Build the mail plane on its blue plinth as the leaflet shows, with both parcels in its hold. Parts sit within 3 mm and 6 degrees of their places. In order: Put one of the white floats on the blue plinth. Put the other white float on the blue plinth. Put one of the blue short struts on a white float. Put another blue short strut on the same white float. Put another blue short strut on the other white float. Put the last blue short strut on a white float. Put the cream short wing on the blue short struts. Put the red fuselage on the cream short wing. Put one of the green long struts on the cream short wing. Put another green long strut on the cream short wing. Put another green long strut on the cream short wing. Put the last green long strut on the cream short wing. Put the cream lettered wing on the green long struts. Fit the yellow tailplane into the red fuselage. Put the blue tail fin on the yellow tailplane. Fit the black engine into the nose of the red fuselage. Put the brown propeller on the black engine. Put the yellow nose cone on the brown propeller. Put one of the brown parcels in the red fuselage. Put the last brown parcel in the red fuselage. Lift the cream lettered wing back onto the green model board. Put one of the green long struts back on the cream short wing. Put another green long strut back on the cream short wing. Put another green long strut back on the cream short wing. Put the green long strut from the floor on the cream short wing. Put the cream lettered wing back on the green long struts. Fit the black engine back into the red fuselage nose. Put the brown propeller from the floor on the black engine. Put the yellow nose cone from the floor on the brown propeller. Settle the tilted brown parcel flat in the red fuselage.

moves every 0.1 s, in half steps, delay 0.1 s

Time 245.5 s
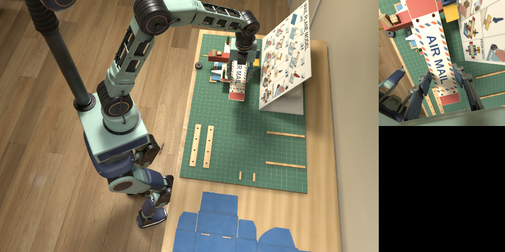C560 R541780480501600499599499485059e466675450

R481510615
R483514604e518522538
R489520586
R495526557
R498526527
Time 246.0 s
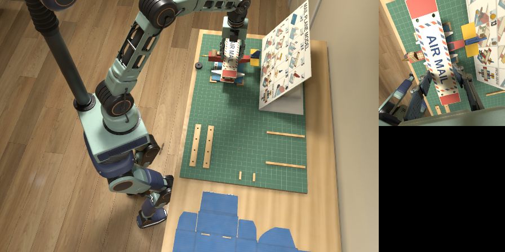C560 R537783506501600499599499485059e470680460

R500516507
hold
hold
hold
R500500500
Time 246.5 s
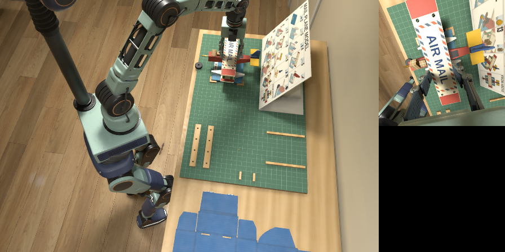C560 R536787509501600499599499485059e471682462

R501500502
R501502502
R500506500
R500510500
R500510500
R501510502
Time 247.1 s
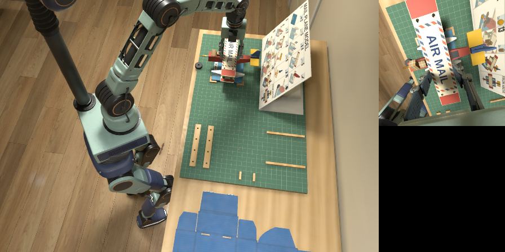C560 R536789509501600499599499485059e472682462

hold
R500502500
hold
hold
R500500500501500502513
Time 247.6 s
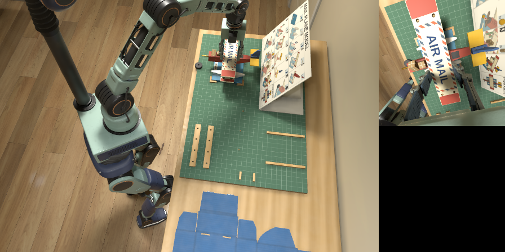C560 R536789510501600499599499485059e472683462

hold
hold
hold
R500498500
R498482501
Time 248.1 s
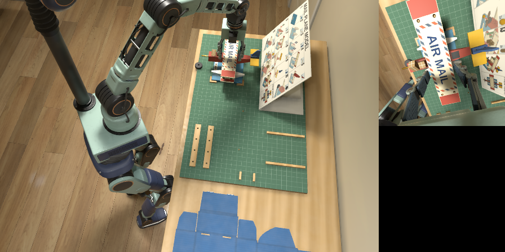C560 R536789510500600500599500485072e472683462

R497464502500496500484
R482450509500480500500
R464444517500462500500
R445454522500446500500
R436472525500436500500
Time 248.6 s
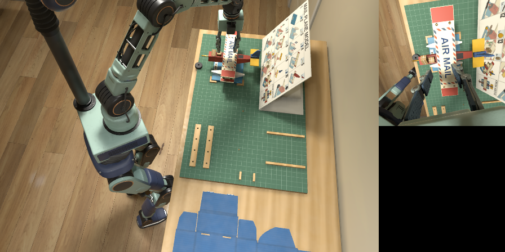C560 R529777513500600500599500512056e466678459

R433494524500434500500
R430510524500432500500
R434526522500432500500
R440540520500434500500
R448554515498434501500
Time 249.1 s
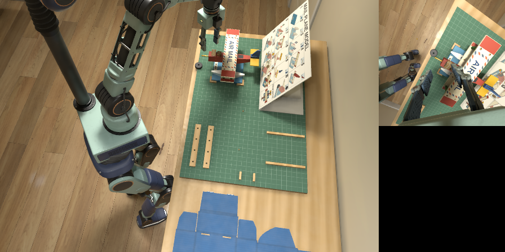C560 R512780519501600500576499564056e460674457

R460562510498434501500
R470568509501434502500
R480570505501436502500
R488574503500450500500
R492574502500468500500e535526516
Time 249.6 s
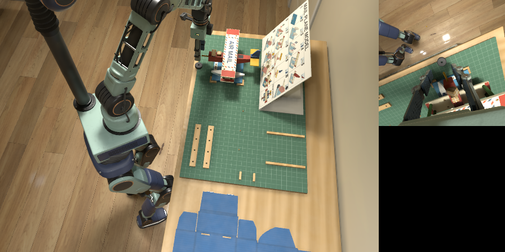C560 R503800521501600500522500598056e466678462

R496562500500484500500
R502540499
R500522500
hold
hold
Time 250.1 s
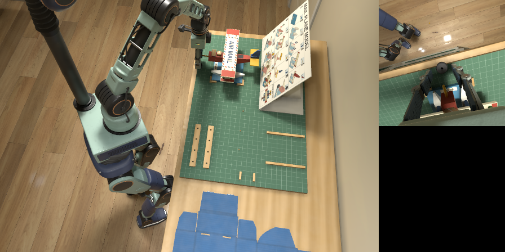C560 R503810522501600500515500599056e470682464

hold
R500516500
R500532500503500501500
R500532500
R500520500500500500472
R500512500
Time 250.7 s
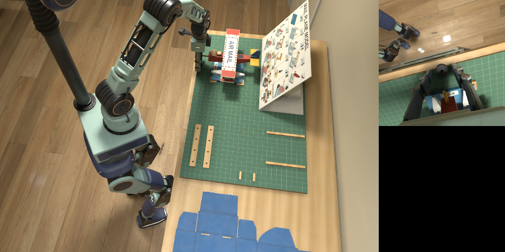C560 R503815522500600501515499599056e472684466

hold
hold
hold
hold
R497498502
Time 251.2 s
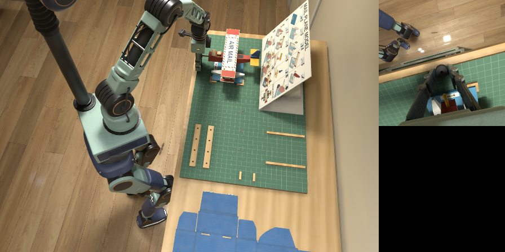C560 R503817521501600500515500599035e473685467

R483492503
R468486505500500500490
R459482506501498497500
R460482503499494494500
R473486502495480480500
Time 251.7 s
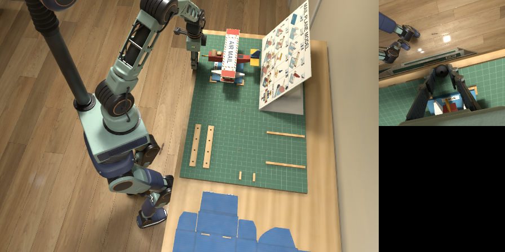C560 R497814523502600501514499599035e469682466

R488490503489466467500
R494492501484456458500
R497492499482452455500
R497490499476454453500
R497490499471454452500e436510546
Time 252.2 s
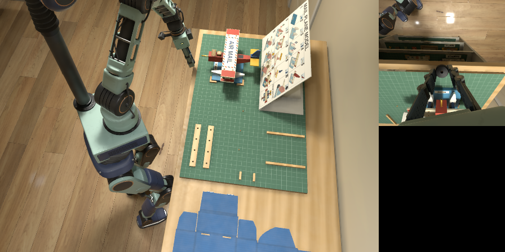C560 R493811523532595496483510598035e451678473

R497490499466456452500
R498488501464458452500
R498488501459462452500
R497490502456466454500
R497490499454470455500
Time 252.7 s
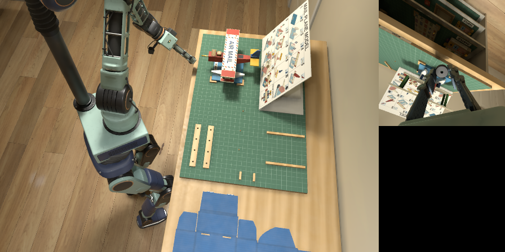C560 R492808523572569490460553575035e435684487

R496488500451472455500
R496488500448478457500
R497488499446482458500
R497488499446488458500
R499488498453492461500
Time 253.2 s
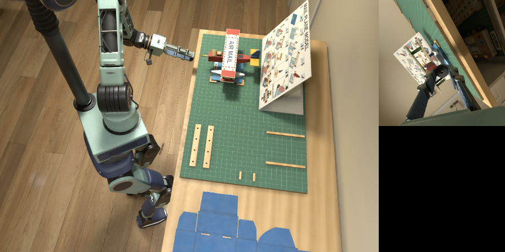C560 R491805524595528488477592531035e422702505

R506492499463494471500
R520492498477498481500
R532496495488500491500
R535500495
R524500497
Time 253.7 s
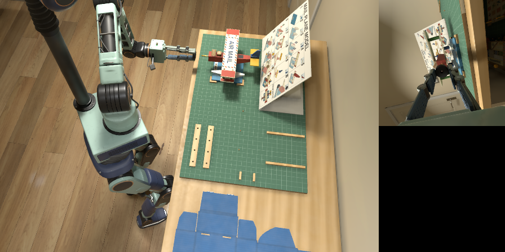C560 R495802523599500487500600500035e419717513

hold
R500500500
hold
hold
R504500500502500499500
R509500499
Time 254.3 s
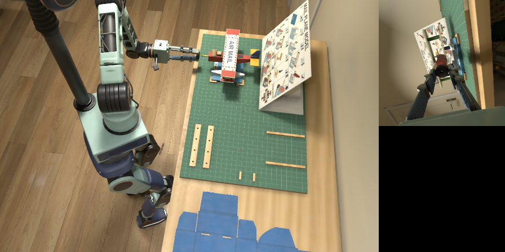C560 R497802523599500487500600501035e419717513

R512500500
R512498500
R512500497
R512500497
hold
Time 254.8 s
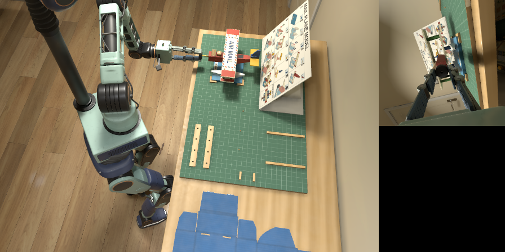C560 R501802522599500487500600501035e421717513

hold
hold
R503500501
R507500500
R511500498
R512500500
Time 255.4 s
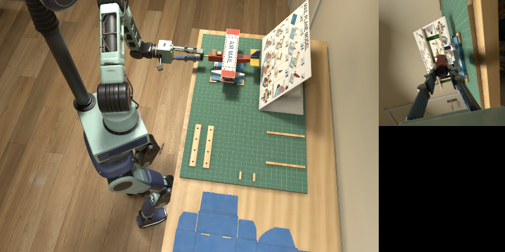C560 R502802522599500487500600501035e421717513

R512502500
R511502498
R511500498
R509498499
R510500501
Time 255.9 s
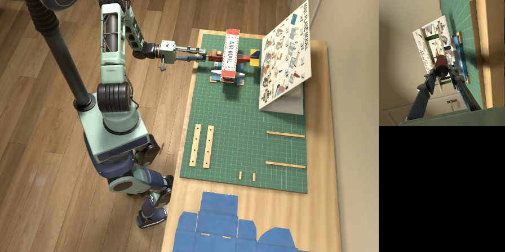C560 R505802522599500487500600501035e423718513

R509500499
R509500499
R506500499
R504500500
R503500501
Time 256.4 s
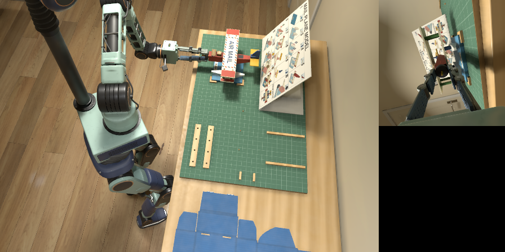C560 R507802522599500487500600501035e424718513

hold
hold
R500502500500500500513
hold
hold
hold
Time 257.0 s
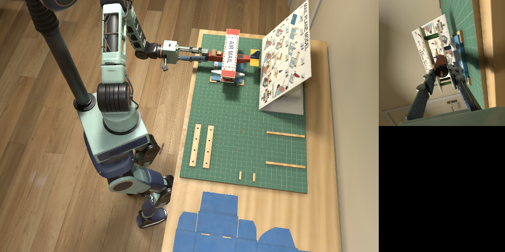C560 R508803522599500487500600501043e424718513

hold
R489500502
R473500502
R456500505
R449500508499500503488
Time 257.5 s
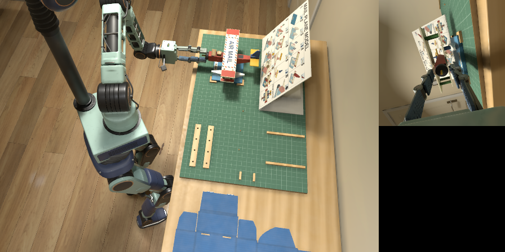C560 R505803522599500487500600501048e423718513

R443514506504502519500
R440534501510502540500
R438548498513502556500
R436550494515502563500
R429550494515504568500
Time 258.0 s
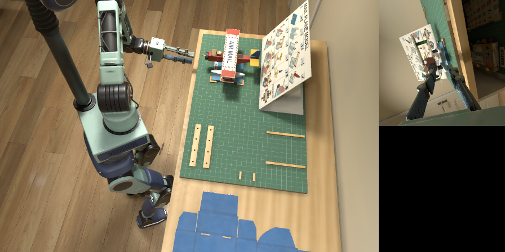C560 R489809523596526488474596507036e422706507

R421548494515504568500
R417546494514506569500
R413542492513506567500
R404540493514506569500
R403540494512508570500
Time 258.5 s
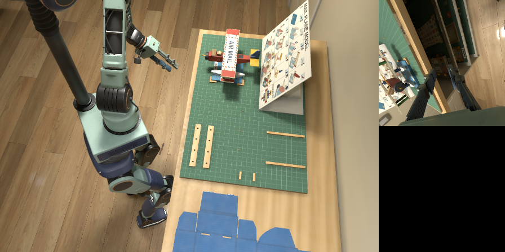C560 R465823521556582493420556522036e436685488

R409538497511508568500
R419538498510506562500
R436536499507506550500
R461534501505504535500
R479524501502502520500
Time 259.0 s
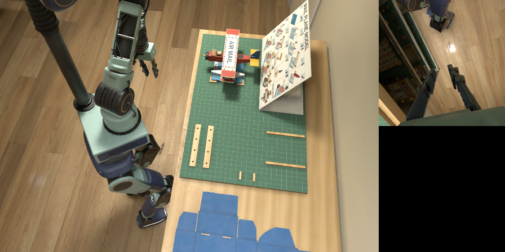C560 R444832520509600499405509529036e451685483

R493512500
hold
hold
hold
hold
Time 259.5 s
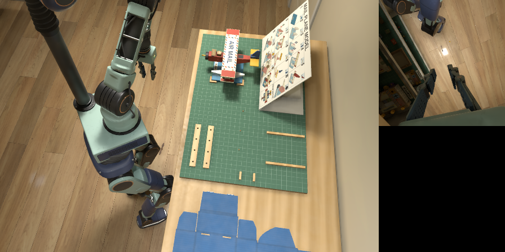C560 R442835521501600500405501530036e456687484

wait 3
R502502499
hold
R502500499 B500499502
R504500500500502500500 B500499503
R507500500 B499500504
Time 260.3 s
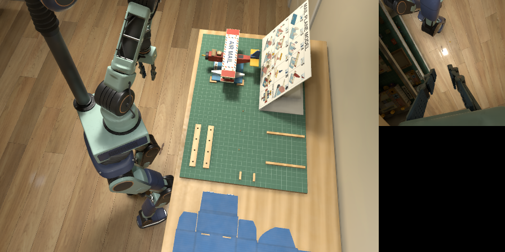C560 R442836520501600500405501530036e456687484

R510500501500502500500 B499500505
R510500501500502500500 B499499506
R512500500500504500500 B498499507
R513500499 B498499508
R513500499500504500500 B498499509
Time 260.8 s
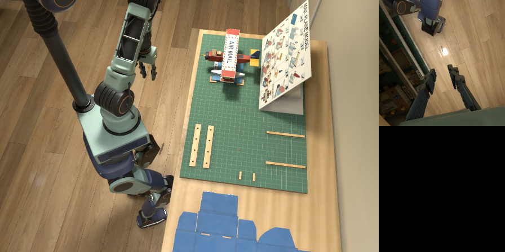C560 R442836520501600500405501530036e456688483

R516500500 B498499510
R519500500500504500500 B498499511
R519500500500506500500e518502491 B497499512
R522500501500506500500 B497499513
R523500500500506500500 B497499514
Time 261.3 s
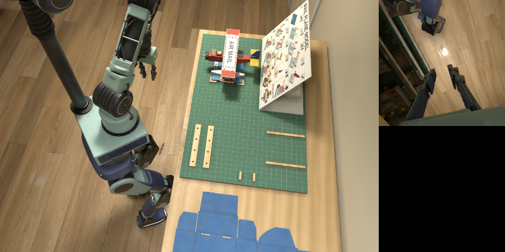C560 R442836520500600500405500531036e457688482

R524500502500506500500 B497499515
R526500501500506500500 B497498516
R526500501500506500500 B496498517
R528500500500508500500 B496498517
R529500501500508500500 B496498518
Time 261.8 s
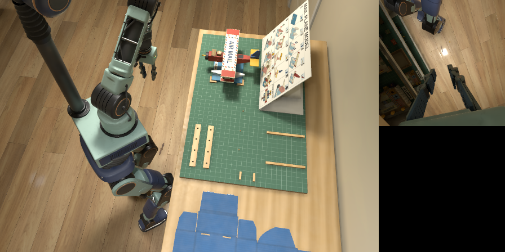C560 R442836520500600500405500531036e456689481

R531500500502508499500 B496498519
R532500499502508499500 B496498520
R533498501500508500500 B496498520
R536500502500508500500 B496498520
R535500500500508500500 B495498521
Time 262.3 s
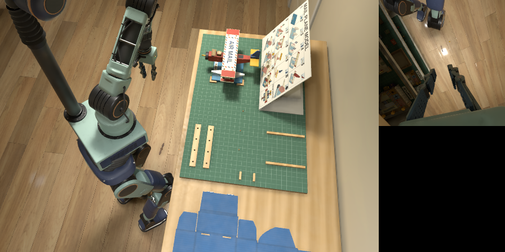C560 R443835520500600500405500531036e455689479

R535500500500508500500 B495498522
R535500500500510500500 B495498522
R539500499499510498500 B495498523
R538500498499510498500 B495498523
R538500500500510500500 B495497524
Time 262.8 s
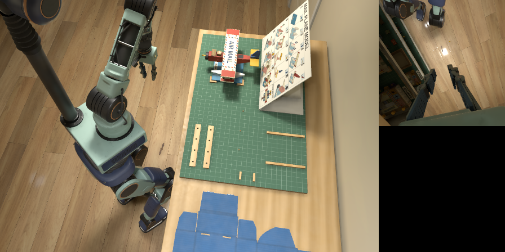C560 R443835520501600500405501531036e454690478

R538500500500510500500 B495497524
R539500499500508500500 B495498524
R539500499500510500500 B495498525
R539500499500510500500 B495498525
R539500499500510500500 B495497524
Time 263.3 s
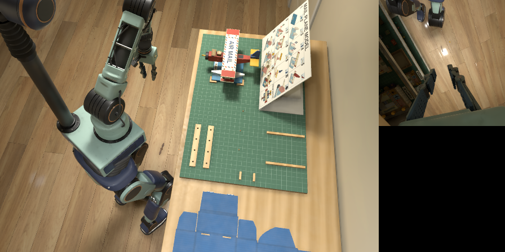C560 R443835520500600500405500531036e453690476

R540500501500510500500 B494497525
R542500500502510499500 B494497525
R539500499502510499500 B495498524
R539500499500510500500 B495498524
R541500498500510500500 B495498525
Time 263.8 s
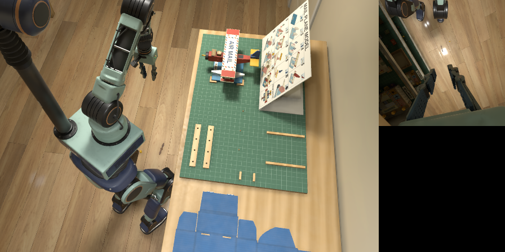C560 R443835520500600501405500531036e452691474

R539500499500510500500 B495497525
R540500501499510498500 B495497524
R538500500499510498500e523506491 B495498523
R537500499500510500500e524504490 B495498523
R538500500500508500500e520502490 B495498524
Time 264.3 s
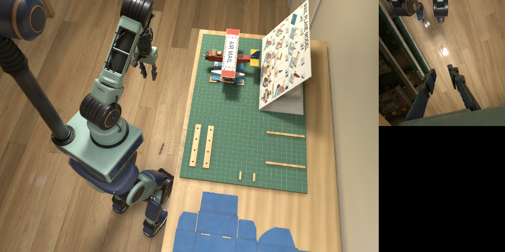C560 R443835520501600500405500532036e451692472

R538500500500508500500 B495497523
R537500499500510500500 B495498522
R537500499500510500500 B495498522
R533500501502508499500 B495498521
R533500501502508499500 B495498521
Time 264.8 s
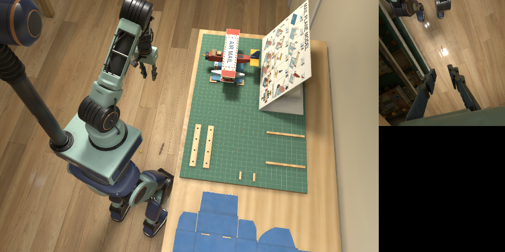C560 R443835520500600500405500531036e450693471

R534500498500508500500 B496498521
R532500499500508500500 B496498520
R529500501500508500500 B496498518
R528500500500506500500 B496498517
R528500500500506500500 B496498517
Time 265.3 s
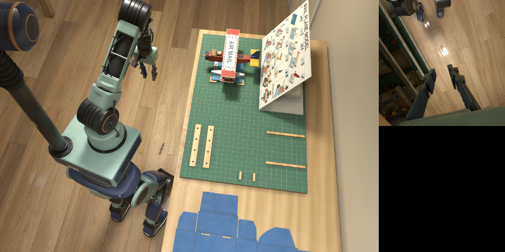C560 R443835520500600501405500531036e449694469

R528500500500508500500 B496498517
R525500499500506500500 B497499516
R523502500500506500500 B497499515
R522502501500506500500 B497499514
R522500501500506500500 B497498513
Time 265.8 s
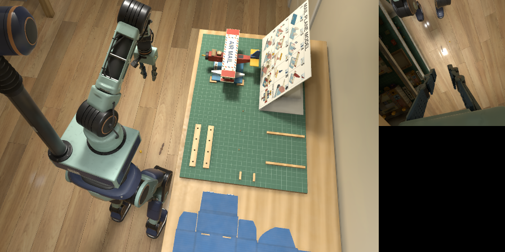C560 R443836519500600500405500531036e449695468

R519498500 B498498512
R519500500499504498500 B498499511
R516500500499504498500 B498500509
R513500499500504500500 B498499509
R514500501 B498499508
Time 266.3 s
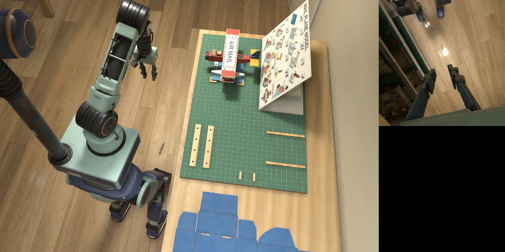C560 R443836519501600500405501531036e448695468

R513500502500502500500 B498499507
R507500500500502500500 B499500506
R506500499500502500500 B499500505
R507500500500502500500 B499500503
B499499502
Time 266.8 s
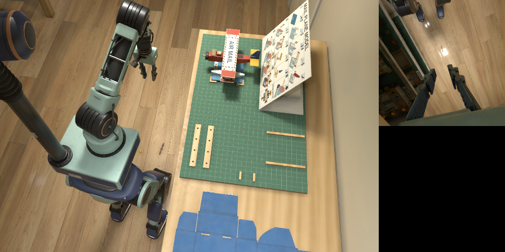C560 R443836519500600500405500531036e448696467

R503500501
hold
hold
hold
R500502500
R500508500e500508500
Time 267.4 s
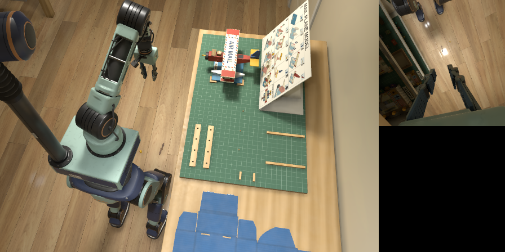C560 R443836519500600500405500531036e448696467

R500516500e500516500
R500522500e499522498
R500528500e499528498
R500534500e500534500
R500540500e501540502
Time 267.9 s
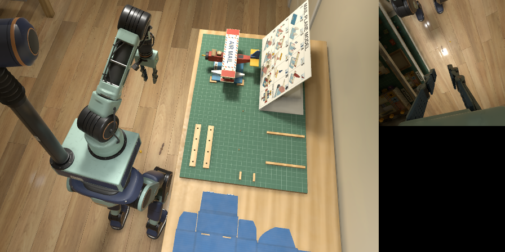C560 R444842519500600500405500531036e448701467

R500546500e500544504
R500550500e500546504
R500546500e499544503
R500540500e500540500
R500538500e500538500
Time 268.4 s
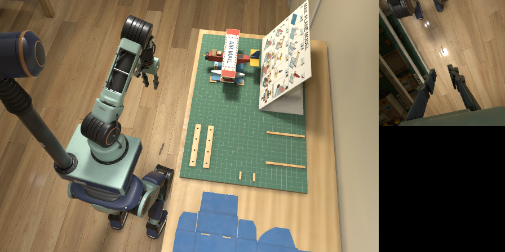C560 R444855519500600500405500531036e448715468

R500538500e500538500
R498538501e499538498
R498538501e499540498
R500540500e500540500
R500540500e500540500
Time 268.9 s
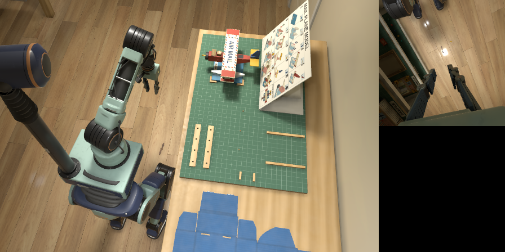C560 R443865519500600500405500531036e448723468

R500542500e500540500
R500540500e500540500
R500538500e500538500
R500536500e500538500
R500538500e500538500
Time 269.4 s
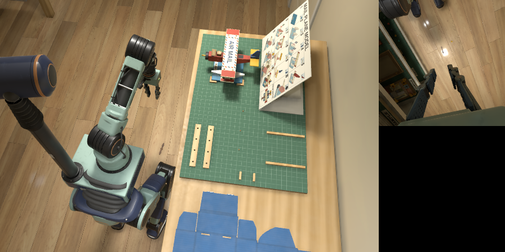C560 R443876519500600500405500531036e448735468

R500538500e500538500
R500540500e500540500
R500538500e499538498
R500540500e500540500
R500540500e500540500
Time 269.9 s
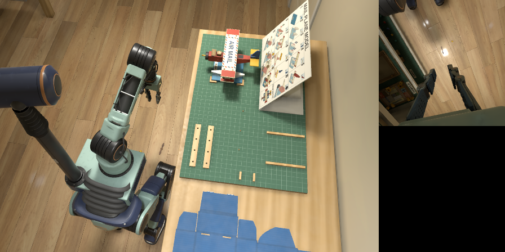C560 R443888519500600500405500531036e448748468

R500540500e500540500
R500538500e501538497
R500538500e500540500
R500542500e500540500
R500542500e500542500
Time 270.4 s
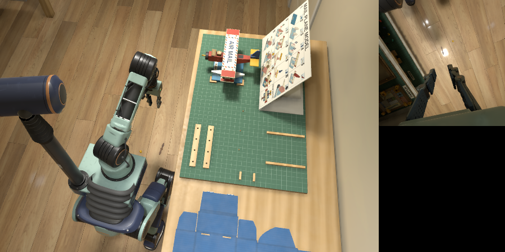C560 R443898519500600500405500531036e448756468

R500542500e500542500
R500540500e499540498
R500540500e499540498
R500542500e500542500
R500542500e500542500
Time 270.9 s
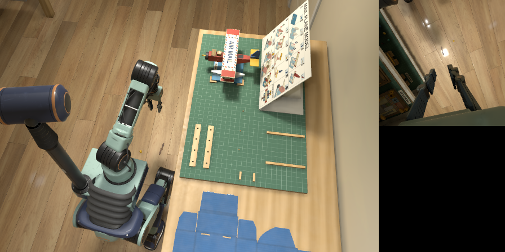C560 R443910519500600500405500531036e448768468

R500540500e500540500
R500542500e500542500
R500542500e500542500
R500536500e501538497
R500530500e501534495
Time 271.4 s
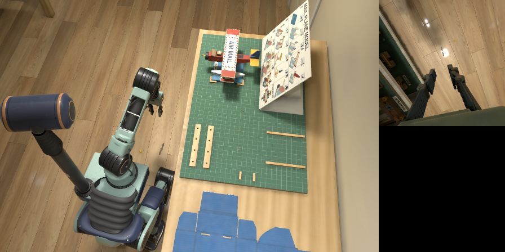C560 R443922519500600500405500531036e448782467

R500524500e500528496
R502518499e499520498
R502512499e500512500
hold
hold
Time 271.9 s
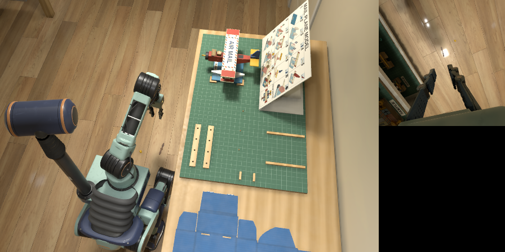C560 R444926519500600500405500531036e448786467

R498526501
R498554501
R498576501
R498586501
R498598501
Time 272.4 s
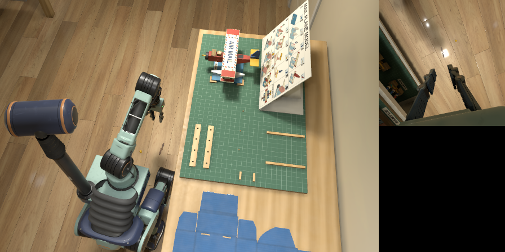C560 R443938520500600500405500531036e448793472

R498608501
R498618501
R498622501
R498626501
R499626503
